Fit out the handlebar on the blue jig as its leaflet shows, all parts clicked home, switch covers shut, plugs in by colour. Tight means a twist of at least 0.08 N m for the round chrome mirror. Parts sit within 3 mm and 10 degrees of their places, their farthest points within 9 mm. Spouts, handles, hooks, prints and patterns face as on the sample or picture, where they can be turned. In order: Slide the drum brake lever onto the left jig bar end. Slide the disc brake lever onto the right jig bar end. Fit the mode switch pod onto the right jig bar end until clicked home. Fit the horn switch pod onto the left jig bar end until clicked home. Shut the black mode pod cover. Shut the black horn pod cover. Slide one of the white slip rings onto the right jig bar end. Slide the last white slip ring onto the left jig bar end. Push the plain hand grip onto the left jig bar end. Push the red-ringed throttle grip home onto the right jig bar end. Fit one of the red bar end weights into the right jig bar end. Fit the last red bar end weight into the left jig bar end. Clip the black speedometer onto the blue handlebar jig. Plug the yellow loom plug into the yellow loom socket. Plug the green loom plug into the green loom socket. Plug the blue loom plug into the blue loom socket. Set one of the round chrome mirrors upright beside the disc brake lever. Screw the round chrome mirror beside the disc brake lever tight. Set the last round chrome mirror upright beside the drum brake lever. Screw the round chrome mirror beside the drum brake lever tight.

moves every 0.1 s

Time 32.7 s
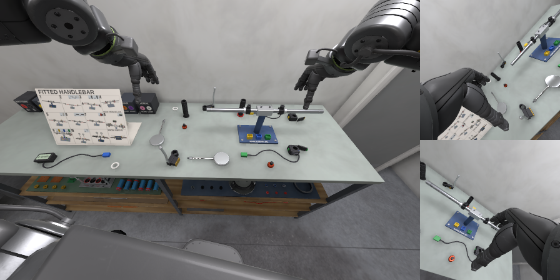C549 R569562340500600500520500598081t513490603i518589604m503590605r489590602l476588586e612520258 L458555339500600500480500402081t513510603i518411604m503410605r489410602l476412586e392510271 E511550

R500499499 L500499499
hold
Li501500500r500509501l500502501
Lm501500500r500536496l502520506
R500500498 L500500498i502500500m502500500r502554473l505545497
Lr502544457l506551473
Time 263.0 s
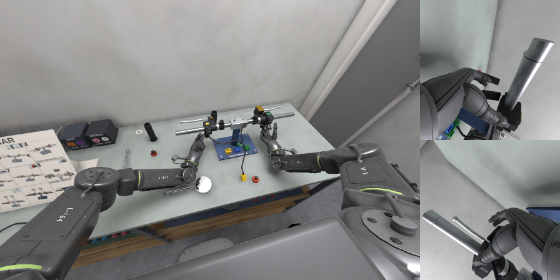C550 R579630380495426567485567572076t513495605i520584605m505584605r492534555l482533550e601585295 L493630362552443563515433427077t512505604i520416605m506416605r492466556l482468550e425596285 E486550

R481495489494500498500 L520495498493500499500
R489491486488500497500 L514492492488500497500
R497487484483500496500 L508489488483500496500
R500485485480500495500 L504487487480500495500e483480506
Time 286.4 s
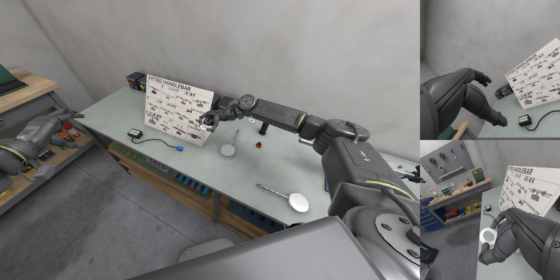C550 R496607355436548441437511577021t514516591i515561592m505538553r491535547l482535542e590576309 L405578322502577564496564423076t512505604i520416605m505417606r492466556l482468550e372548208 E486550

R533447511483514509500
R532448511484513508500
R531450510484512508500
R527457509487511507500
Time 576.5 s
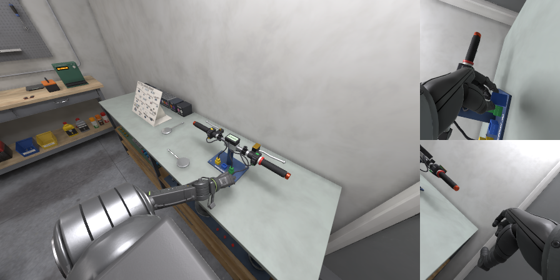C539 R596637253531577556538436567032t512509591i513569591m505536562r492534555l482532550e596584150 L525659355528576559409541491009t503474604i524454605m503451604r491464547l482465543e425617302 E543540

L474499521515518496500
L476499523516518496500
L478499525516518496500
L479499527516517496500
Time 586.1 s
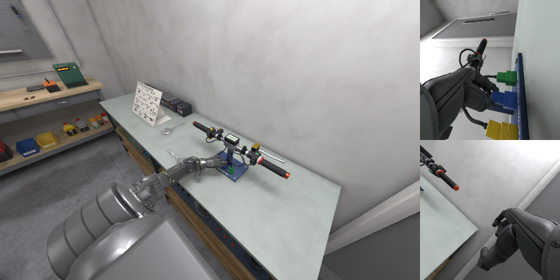C539 R596637254531577556538436567032t512509591i513569591m505536562r492534555l482532550e595584151 L522662388568548556427554542008t504469604i525450607m507448606r492463547l482465543e446616319 E543540

L491510503
L492512503
hold
hold
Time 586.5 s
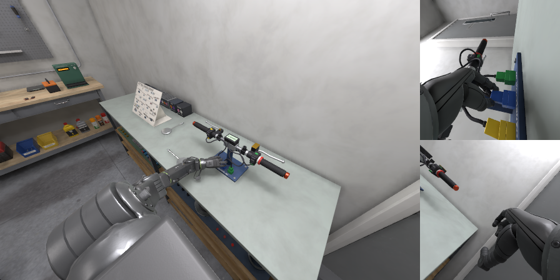C539 R596637254531577556538436567032t512509591i513569591m505536562r492534555l482532550e595585151 L521663388568548555428555542008t505468604i526449608m507446607r492463547l482465543e447616320 E543540

hold
hold
Lm498522490
hold
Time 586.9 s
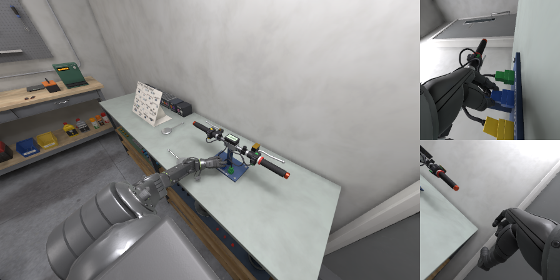C539 R596637254531577556538436567032t512509591i513569591m505536562r492534555l482532550e595584151 L521664388568548555428555542008t506468604i526448608m505447607r492463547l482465543e447616319 E543540

hold
hold
L498501499500500501500t511472486i490523491
L501498497500500500500t510479490i492518493m502514493r500501501l500501501
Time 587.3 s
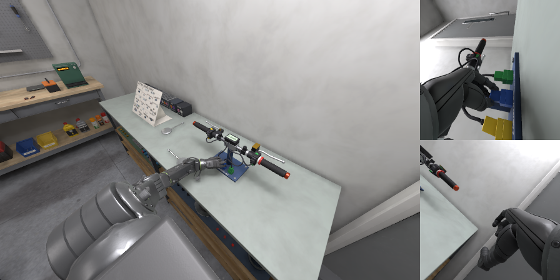C539 R596637254531577556538436567032t512509591i513569591m505536562r492534555l482532550e596584150 L521664388568548555427554542006t504468603i525448608m502450606r492463547l482465543e447616319 E543540

L501497497t509496498i494505497m503501497r500503503l501502503
Lt508511500i496492498m501490499r500502507l501502506
Lt508514501i497488499m501487500r500501504l500501503
Lt508515501i498490498m501487500r500500502l500500502
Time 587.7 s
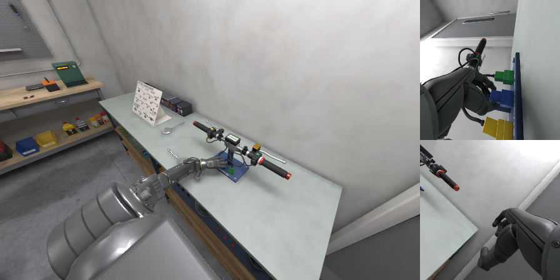C540 R596637253531577555538436567032t512509591i513569591m505536562r492534555l482532550e596584149 L522664386568548555427554542022t510477604i521442606m504443605r492466553l482467548e446616317 E543540

Li498494499m501493500r500500502l500500501
Lt500502500i499499499m501499500l501501502
Lm500501500
L498499499t499498500i500501500r500500502l500500501
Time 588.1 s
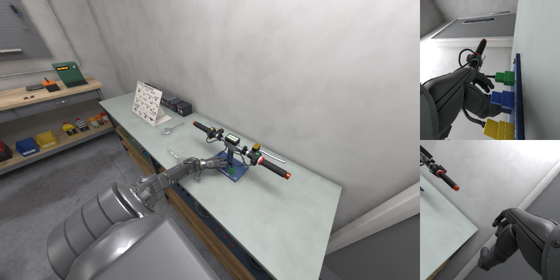C539 R596637253531577556538436567032t512509591i513569591m505536562r492534555l482532550e596584149 L522663386568548555427554542035t513485604i520437605m506437605r492466554l482468549e446616317 E543540

L491494493r500500501
L483488485
L477483479e462496482
L474481477
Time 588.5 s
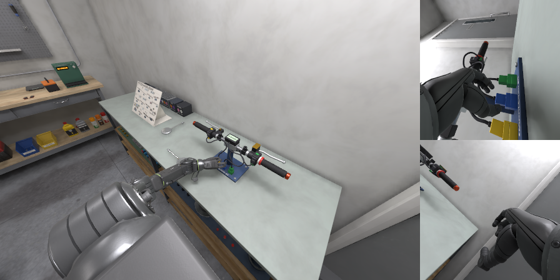C539 R596637253531577556538436567032t512509591i513569591m505536562r492534555l482532550e596584149 L517661383568549555427554542034t513484604i520437605m505437605r492466555l482467550e438616314 E543540

L474481478
L477483480
L485488486
hold
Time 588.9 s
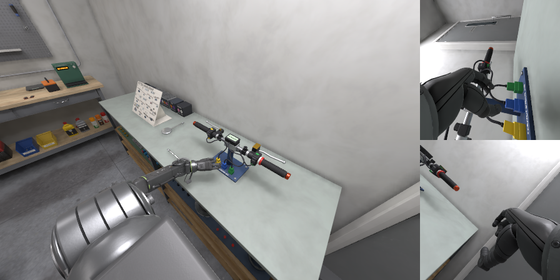C539 R596637253531577556538436567032t512509591i513569591m505536562r492534555l482532550e596584150 L510655377568549556427554542034t513484604i520437605m505437605r492466555l482467550e426613309 E543540

hold
hold
hold
Lt500501500i500498500
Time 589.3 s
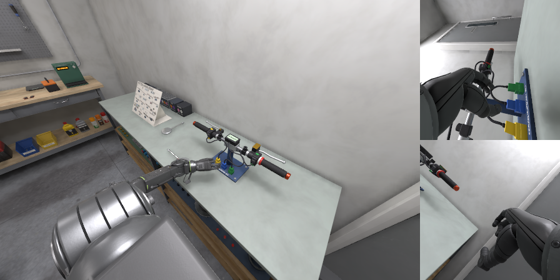C539 R596637253531577556538436567032t512509591i513569591m505536562r492534555l482532550e596584149 L509655376568548555427554542034t513484604i520437605m505437605r492466555l482467550e425612309 E543540

Lt499512501i500485499m500492500r500501504l501500501
Lt500529498i499469495m500478499r499492525l500500515
Lt499539489i498462488m499464492r497462541l497483534
Lt498534485i498468486m498461486r498429528l493448532
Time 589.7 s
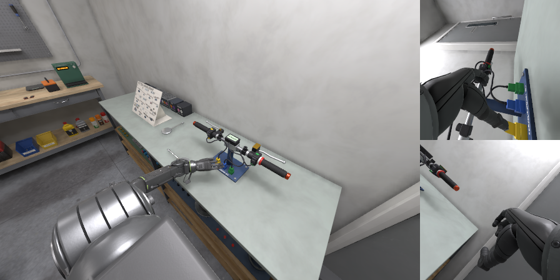C539 R596637253531577556538436567032t512509591i513569591m505536562r492534555l482532550e596584149 L509655376568548555427554542081t512517600i519403598m505409602r491447592l481461576e425612309 E543540

Lt500521486i499481489r499437509l490430506
Lm499487492r500462494l492446487
Lr500484492l499475482
Lr500492495l502493491
